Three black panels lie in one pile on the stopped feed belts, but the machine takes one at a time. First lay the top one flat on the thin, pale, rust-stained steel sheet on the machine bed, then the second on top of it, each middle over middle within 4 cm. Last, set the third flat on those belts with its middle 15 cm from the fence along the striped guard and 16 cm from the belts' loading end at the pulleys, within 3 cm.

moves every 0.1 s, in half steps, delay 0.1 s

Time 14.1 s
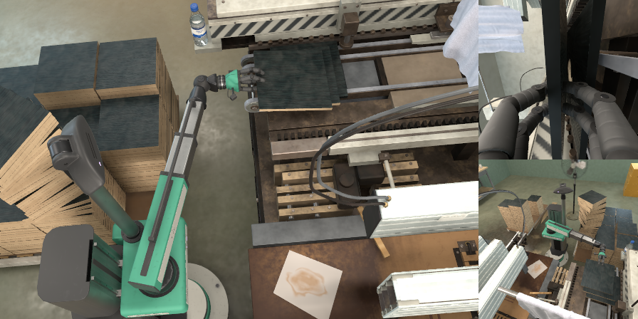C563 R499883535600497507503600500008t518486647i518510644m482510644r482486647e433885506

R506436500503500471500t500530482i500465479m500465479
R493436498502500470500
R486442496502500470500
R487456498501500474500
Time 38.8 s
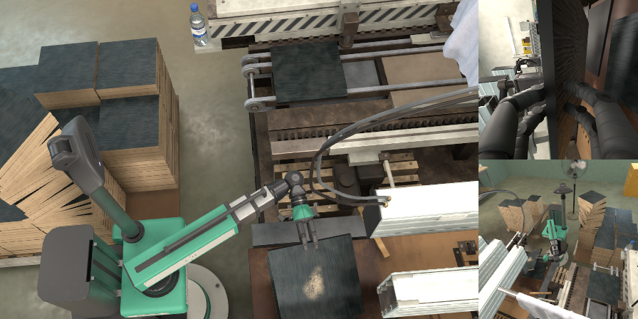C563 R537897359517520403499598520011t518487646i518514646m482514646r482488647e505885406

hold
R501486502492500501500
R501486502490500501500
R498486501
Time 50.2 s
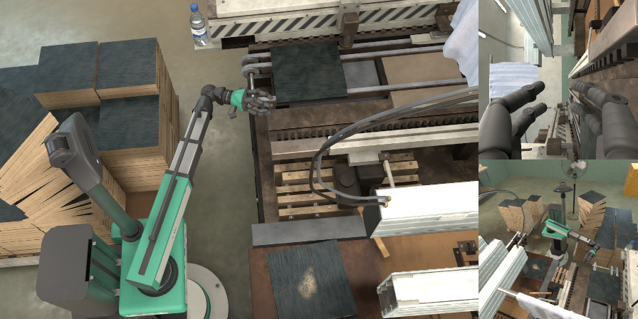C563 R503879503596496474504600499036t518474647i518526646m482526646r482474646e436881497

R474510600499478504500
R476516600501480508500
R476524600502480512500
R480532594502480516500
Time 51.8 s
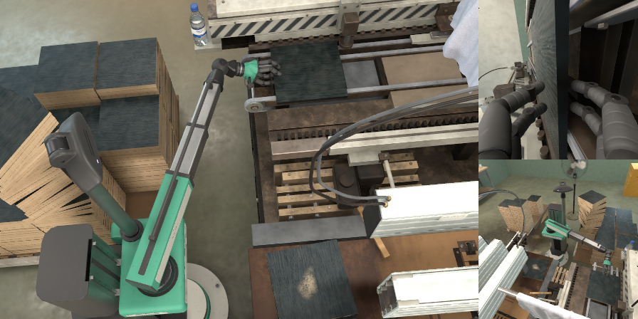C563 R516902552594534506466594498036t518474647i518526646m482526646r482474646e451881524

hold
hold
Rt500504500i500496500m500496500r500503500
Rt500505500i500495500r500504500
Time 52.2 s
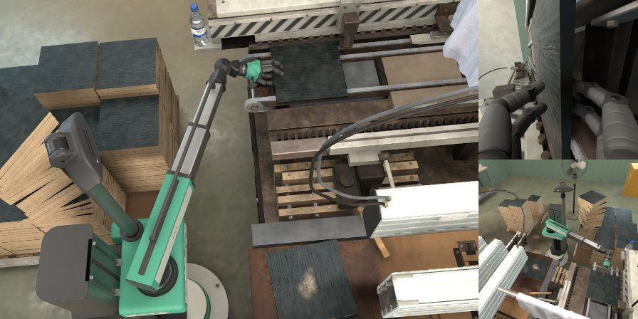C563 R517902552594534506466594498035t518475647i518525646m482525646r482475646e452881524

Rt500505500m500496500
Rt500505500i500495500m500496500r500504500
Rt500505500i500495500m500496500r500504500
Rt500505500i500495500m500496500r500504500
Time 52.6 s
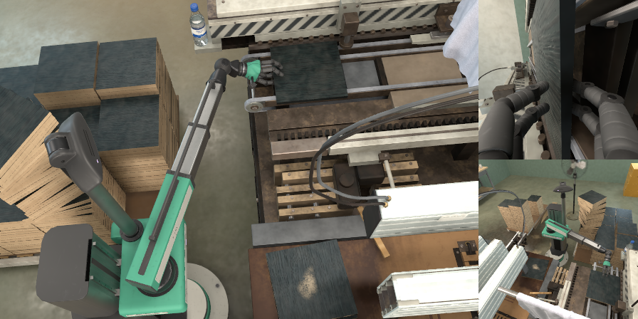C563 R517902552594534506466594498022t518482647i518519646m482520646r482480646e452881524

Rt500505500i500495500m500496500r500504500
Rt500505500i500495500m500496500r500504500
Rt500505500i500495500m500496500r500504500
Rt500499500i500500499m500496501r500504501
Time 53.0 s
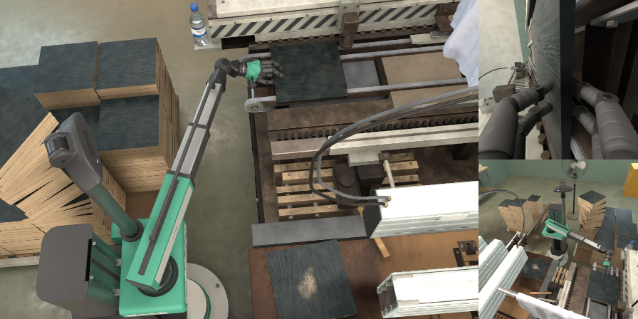C563 R517902552594534506466594498014t518486647i518516647m482516647r482484646e452881524

Rt500499499i500501499m500501500r500504500
Rt500502499i500498499m500498499r500501500
Rt500514495i500481493m500483492r500515493
Rt500524489i500467483m500468483r500530483
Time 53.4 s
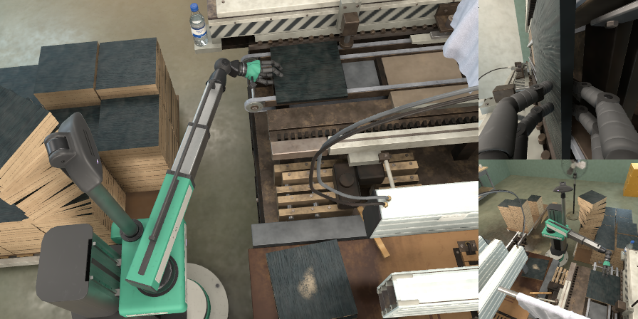C563 R517902552594534506466594498012t518487646i518515646m482515646r482486646e452881524

R497500499t500530482i500458473m500459473r500539473
R489494498501500497500t500529483r500537476
R473488497502500493500
R454490497t500527484
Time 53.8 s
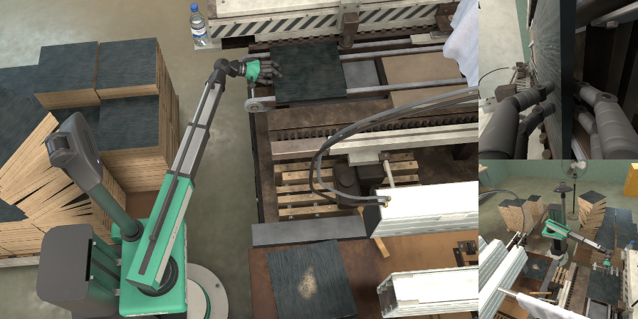C563 R515901552595531506469595498009t518489645i518514646m482515646r482489645e449881524

R441496496m500459473r500535478
R434498494
R432500493
R434500494
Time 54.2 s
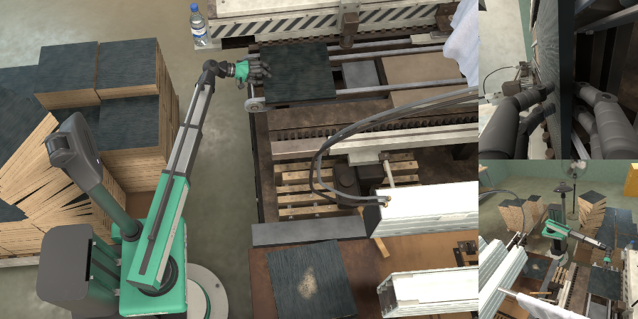C563 R502900551595531506469595498009t518490645i518515646m482515646r482490645e438881523

R434500494
R443504495499500503500
R454508495499500504500
R467510497500500506500
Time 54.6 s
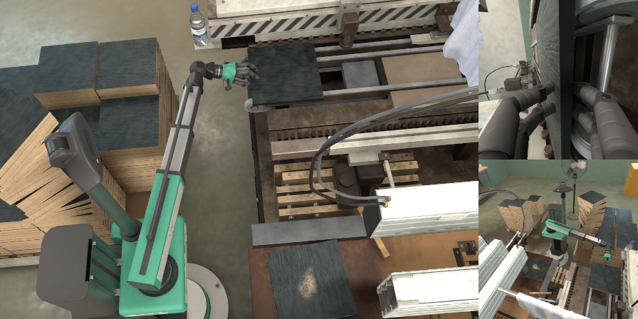C563 R490901550595532506468595498009t518490645i518515646m482515646r482490645e427881521

R476510498i500458472r500534479
R487508498499500504500
hold
hold
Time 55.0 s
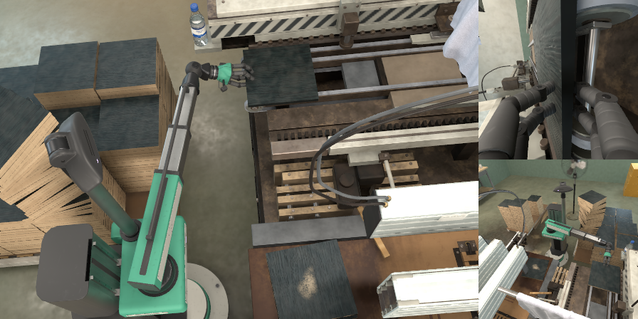C563 R487902550594533506467594498011t518489645i518516647m482516647r482489645e425881521

Rt500520489i500466481m500467481r500526486
Rt500507497i500487495m500487495r500510496
Rt500499500i500501500m500501500r500499500
Rt500498500i500502500m500502500r500498500
R500504500t500497500i500502500m500502500r500497500
Rt500496500i500503500m500503500r500496500
Rt500489501i500508500m500508500r500489501
Rt500488500i500507499m500507499r500487501
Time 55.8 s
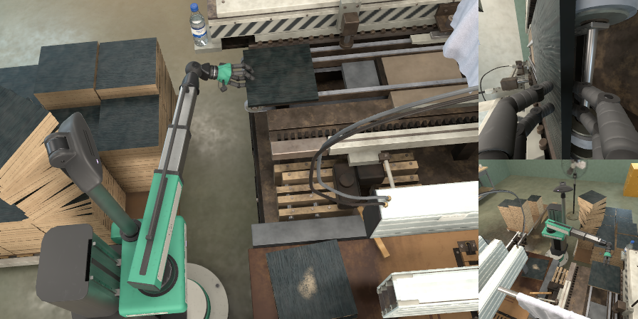C563 R486902550594534506466594498019t518484646i518519647m482519647r482485645e425881521

Rt500493500r500492501
Rm500502500
R498500501
R489500500
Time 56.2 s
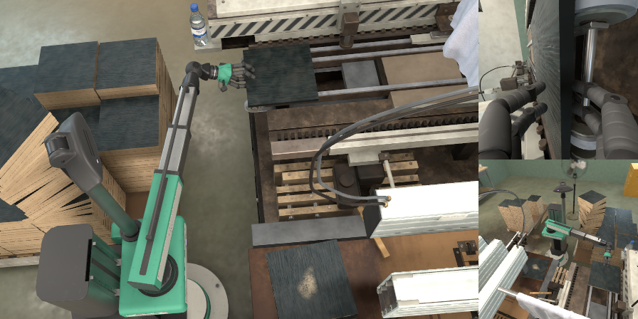C563 R487902550594534506466594498034t518475646i518525646m482525647r482475646e425881521

R478500497t500500501
R463498496
R450496497501500497500
R441494496501500496500
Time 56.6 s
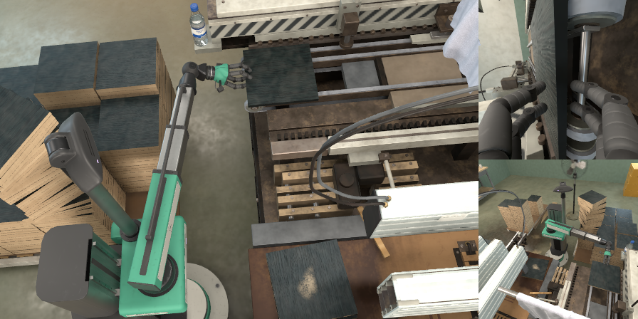C563 R480902549594534506466594498034t518475647i518525646m482526647r482475646e418881520

R440492494501500496500
R440482492501500491500
R440472487501500485500
R441464485501500480500
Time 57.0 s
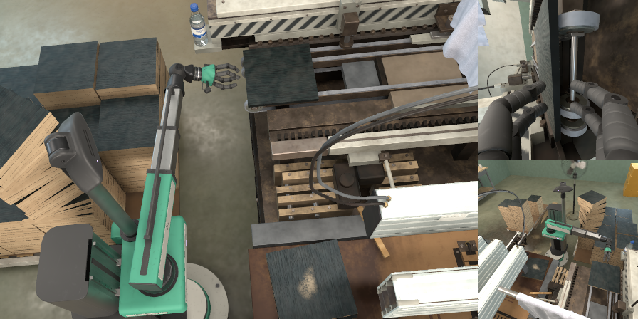C563 R467899548596528506472596498034t518475647i518525646m482525647r482475646e405881518

R447458483501500478500
R457462486501500480500
R469472490501502485500
R485484495
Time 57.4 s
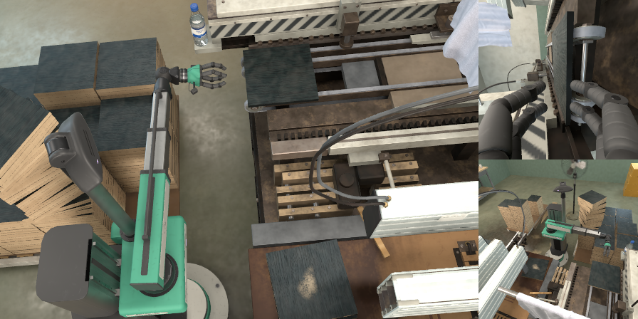C563 R456890544599514507486599499034t518475647i518525646m482525647r482475646e395881515

hold
hold
hold
hold
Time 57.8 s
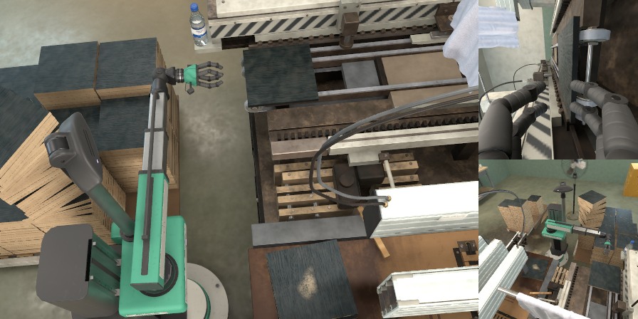C563 R455889544599512506488599499034t518475647i518525646m482525647r482475646e394881515

hold
hold
hold
hold
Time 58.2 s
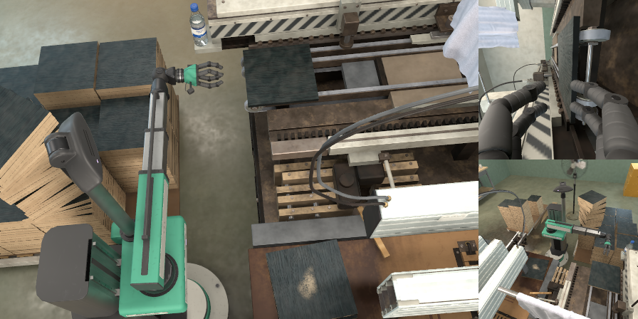C563 R455889544599512506488599499034t518475647i518525646m482525647r482475646e394881515

hold
hold
hold
hold
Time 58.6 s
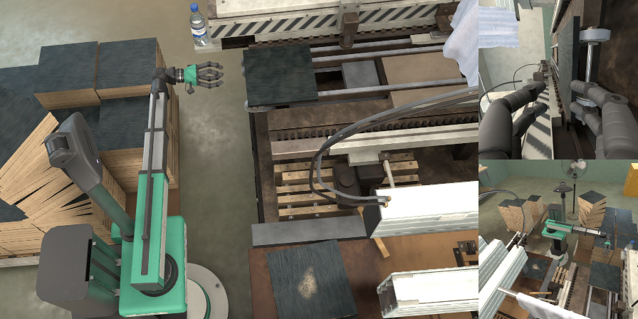C563 R455889544599512506488599499034t518475647i518525646m482525647r482475646e394881515

done
